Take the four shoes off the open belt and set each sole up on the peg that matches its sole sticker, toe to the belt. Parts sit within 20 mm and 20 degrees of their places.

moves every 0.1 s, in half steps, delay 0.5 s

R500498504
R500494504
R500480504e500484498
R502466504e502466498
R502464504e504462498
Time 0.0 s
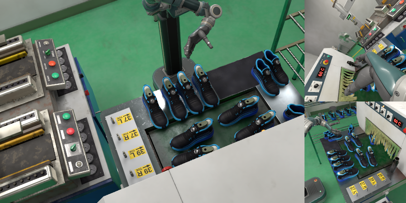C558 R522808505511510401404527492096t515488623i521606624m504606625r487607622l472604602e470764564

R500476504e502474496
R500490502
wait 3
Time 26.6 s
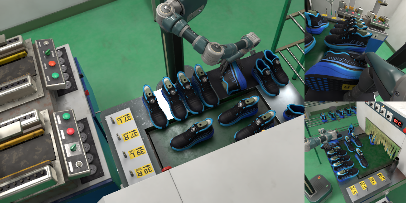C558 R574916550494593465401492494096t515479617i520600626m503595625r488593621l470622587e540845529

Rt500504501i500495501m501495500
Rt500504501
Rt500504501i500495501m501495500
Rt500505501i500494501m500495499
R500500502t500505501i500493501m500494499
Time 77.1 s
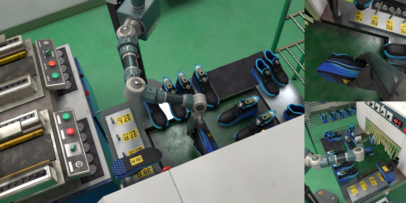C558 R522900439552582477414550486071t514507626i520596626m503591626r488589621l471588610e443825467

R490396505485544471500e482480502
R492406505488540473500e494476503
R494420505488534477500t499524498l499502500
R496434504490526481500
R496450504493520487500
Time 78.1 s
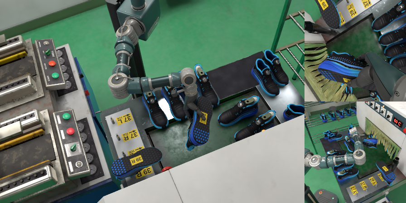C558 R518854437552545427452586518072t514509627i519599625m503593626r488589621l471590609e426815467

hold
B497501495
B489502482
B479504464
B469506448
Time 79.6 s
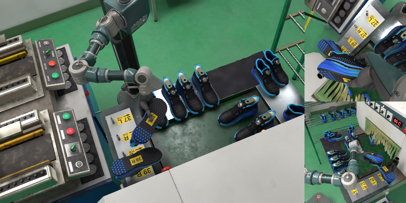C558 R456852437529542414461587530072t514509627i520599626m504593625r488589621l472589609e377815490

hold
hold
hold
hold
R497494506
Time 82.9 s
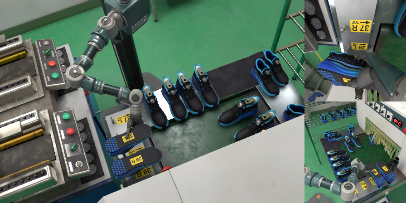C558 R429884427474512404514599508072t514509627i521599626m504593625r488589621l472590609e366828493

R502498500e510496495
R502500500
R502500498
R502500500
R500500502
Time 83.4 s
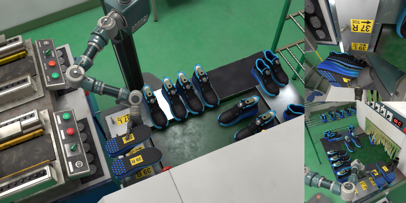C558 R429886427476511404514599508072t514509627i521599626m504593625r488589621l472590609e366828493

R500500504
R498500504
R498500504
hold
hold
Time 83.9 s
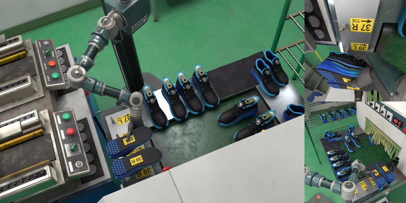C558 R429888426476511404514599508072t514509627i521599626m505593625r488589621l472590609e368828493

hold
hold
R500498504500500500500t495518499i501482502m500487500
Rt498506500i500494501m500496500
Rt500499500i500501500m500501500r500501500l500501500
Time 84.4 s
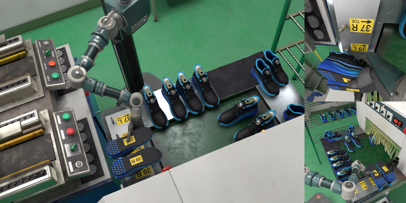C558 R429889426476511404514599508072t514509627i521599626m504593625r488589621l472589609e368828493

R501492506t500498500r500502500
Rt500496500i500498501m500499500r500502500l500503499
Rt500496500i500497501m500498500r500501500l499503499
Rt500491499i500499500m500502500r500506500l500504498
R498496504500500500500t501479495i500505497m500511498r500518499l499514493
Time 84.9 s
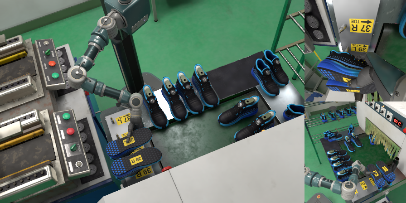C558 R429890425476512404515599508074t514510627i521602625m504596626r488589621l472589609e368828493

Rt501473491i500513492m500517494r500521495l498524484
Rt501476489i499516488m500517491r500518493l496527479
R498500504t500485492i500514489m500512492r500514491l499519482
Rt497493495i500504496r500508494l501510489
Rt500497498i500498502l501505493
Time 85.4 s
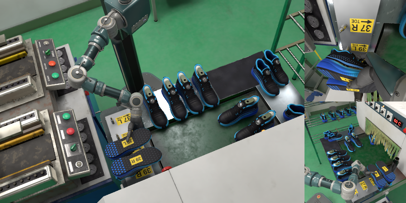C558 R429889426476511404514599508089t514501626i521608623m504603625r488597622l473594607e368828493

Rl501503495
Rt502499499l502502497
R500500502m500499500l502501499
Rl503500500
R500500504l503498502
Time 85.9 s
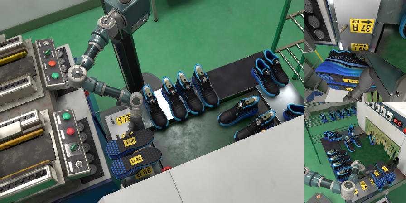C558 R429889426476510404513599507096t513473614i521624611m504623615r487622612l470625584e368828493

R500502504l503497503
R500502502l503496505
R500502502l501497503
Rl501497503
R498500502l501497504
R498500502l500501500
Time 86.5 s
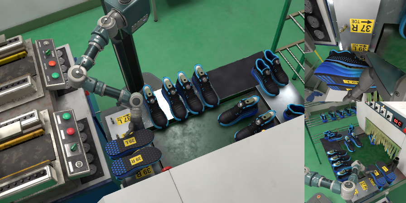C558 R429890426476511404514599508096t515471613i521622614m504622615r487623611l470625584e368828492

Rl500500499
R500500504
hold
hold
hold
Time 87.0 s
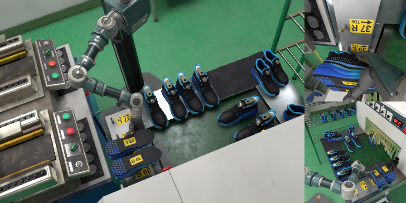C558 R429891426476511404514599508096t515471613i521622614m504622615r487623611l471619591e369829492

hold
hold
hold
hold
R503498512
R506496524
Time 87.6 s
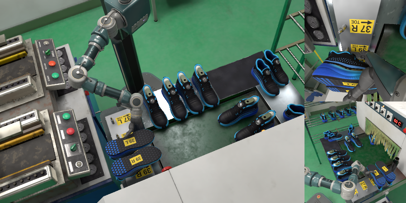C558 R429891426476511404514599508096t515472614i521622614m504622615r487623611l472616593e369829492

R509496535
R512494543
R515494555
R518492563
R513490561500496502500
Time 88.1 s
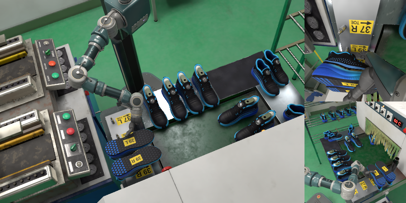C558 R429891427476511404514599508096t515472613i521622614m504622615r487623611l472616593e369829492

R509486555499492508500
R498478544499486516500e492492503
R489470533498476522500e477488510
R478462520497468532500e455488518
R467456511497460540500e442490527
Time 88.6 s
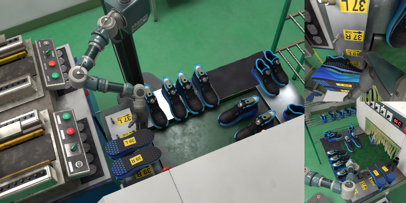C558 R433890441476511403513599508096t515472613i521622614m504622615r487623611l472616593e369829492

R462450503498456544500
R460448499496452547500
R458446498494452549500
R460444497494452549500
R462444497496452549500
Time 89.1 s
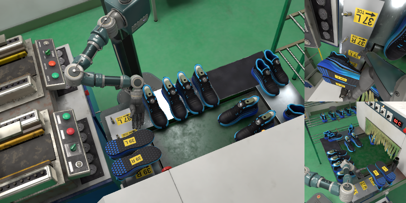C558 R431882449496507400490599507096t515472613i521622614m504622615r487623611l472616593e364827494

R462448497496452547500
R465452495496458541500
R474458496497466534500
R482468498496474526500
R486478499498482520500e480506528
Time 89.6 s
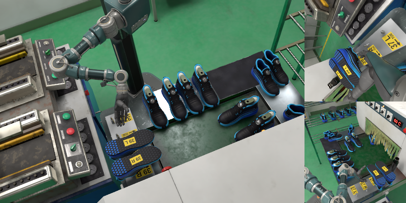C558 R421868448536513408448585491096t515472613i521622614m504622615r487623611l472616593e344827508

R494488501499490510500e487508517
hold
hold
hold
hold
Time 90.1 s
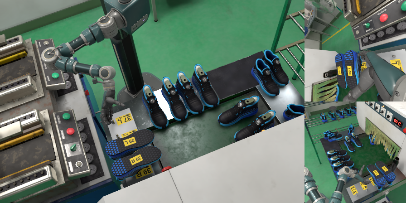C558 R414858447558527423430564470096t515472613i521622614m504622615r487623611l472616593e331828524

hold
R502502502500500502500
hold
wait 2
B500500502
B501500510
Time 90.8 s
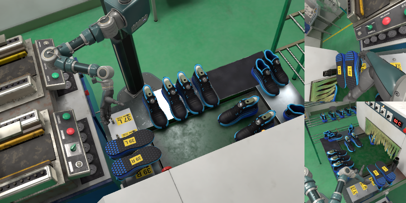C558 R413857447559528425429562468096t515472613i521622614m504622615r487623611l472616593e330829525

B502500521
B503500532
B504501542
B504501551
B505501559
B505501566
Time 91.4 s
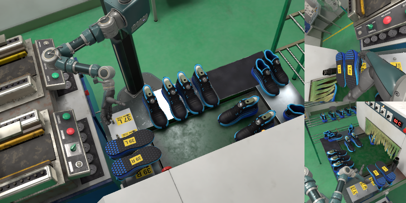C558 R417857447561529426429562466096t515472613i521622614m504622615r487623611l472616593e331829524

B506501571
B506501575
B507501578
B507502579
B507502578
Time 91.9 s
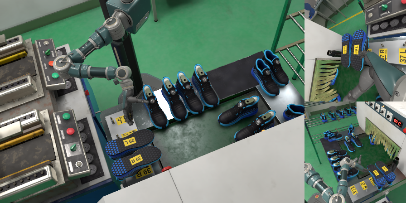C558 R449857448573529438437562454096t515472613i521622614m504622615r487623611l472616593e349829509

B506501575
B506501572
B505501567
B505501561
B504501553
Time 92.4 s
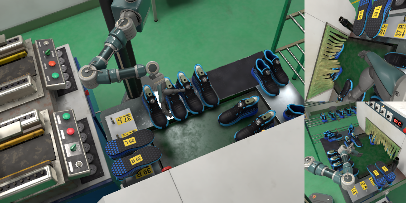C558 R498857462588529462453562438096t515472613i521622614m504622615r487623611l472616593e384829492

B504501544
B503500534
B502500523
B501500513
hold
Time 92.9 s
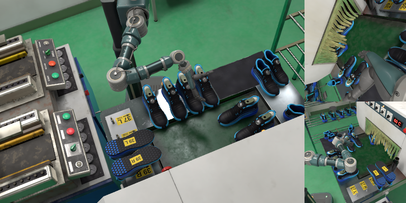C558 R536857486595529486470562427096t515472613i521622614m504622615r487623611l472616593e420829485

hold
hold
hold
hold
R508508497494494505500t500502501i500498501m500498501r500498501l500497503
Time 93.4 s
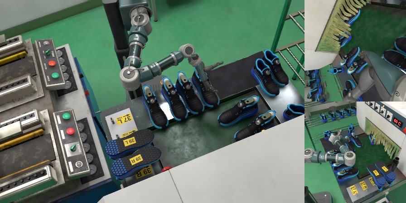C558 R549857497596529495477562425096t515472613i521622614m504622615r487623611l472616593e436829486

R517518490489486507500t500506504i500493505m500493505r500493505l500492506
R527530484485480511500t500512507i500489508m500489508r500489508l500489508
R532536479479474516500t500511506i500489507m500489507r500489507l500490507
R542546474474466520500t500507504i500488506m500488505r500488505l500490506
R552556469468460523500t500504502i500488504m500488503r500488503l500492504
R557560467466456525500t500504503i500490503m500490502r500491502l500494503
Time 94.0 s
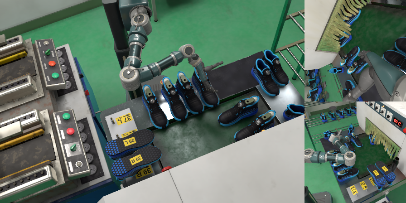C558 R549858497595530496478561424096t515472614i521621614m504622615r487622611l472615594e436829485

R559562467466456525500t500507503i500492501m500493501r500493501l500498501
R557560467466456525500t500511502i500494500m500495500r500495500
R556558469466458525500t500511501m500496500r500496500l500499501
R548550474470464521500t500504501i500496500m500497500
R538542481475470516500t500513502i500492501m500494500
